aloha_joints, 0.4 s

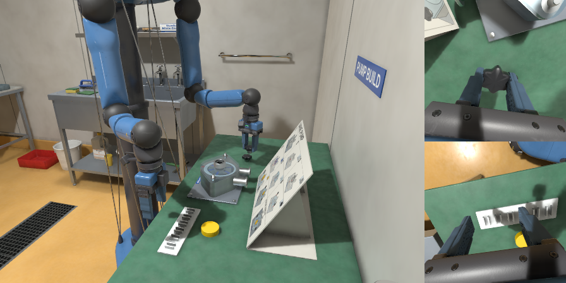R joints 21 4 99 0 -103 -43, 436 -350 115, 0 0 -100, -38 92 0, 75. L joints -1 -3 104 0 -100 87, 419 211 98, 0 0 -100, -100 8 0, 39. Torso joints 819. Base. Camera 995 -783 596, -57 72 -38, 79 62 -2
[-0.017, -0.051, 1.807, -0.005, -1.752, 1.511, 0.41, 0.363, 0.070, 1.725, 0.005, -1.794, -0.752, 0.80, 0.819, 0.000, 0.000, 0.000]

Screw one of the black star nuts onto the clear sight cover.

[-0.248, -0.115, 1.961, -0.006, -1.842, 2.481, 0.31, 0.363, 0.070, 1.724, 0.005, -1.793, -0.752, 0.80, 0.819, 0.000, 0.000, 0.000]
